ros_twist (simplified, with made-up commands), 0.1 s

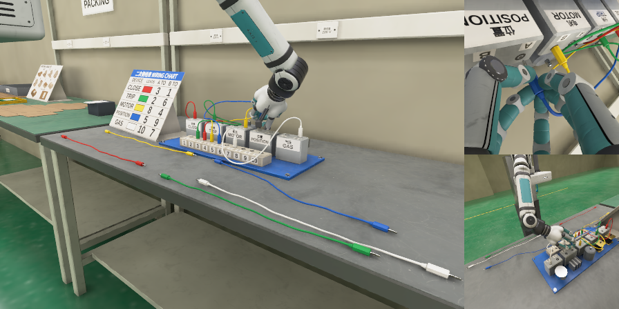R 776 -157 137, 51 65 -57, 36 44 82, 12, tips 0 -25 145, 9 -5 147, 5 6 145, -5 7 143, -13 -4 146. Camera -80 -672 302, 77 57 -29, 59 -80 2

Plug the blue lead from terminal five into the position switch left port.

twist: {linear: {x: -0.005, y: -0.002, z: -0.022}, angular: {x: 0.00, y: 0.00, z: 0.00}}
gripper: {position: 0.015}
thumb: {thumb_x: 0.000, thumb_y: 0.000, thumb_z: 0.000}
index: {index_x: 0.000, index_y: 0.000, index_z: 0.000}
middle: {middle_x: 0.000, middle_y: 0.000, middle_z: 0.000}
ring: {ring_x: 0.000, ring_y: 0.000, ring_z: 0.000}
little: {little_x: 0.000, little_y: 0.000, little_z: 0.000}
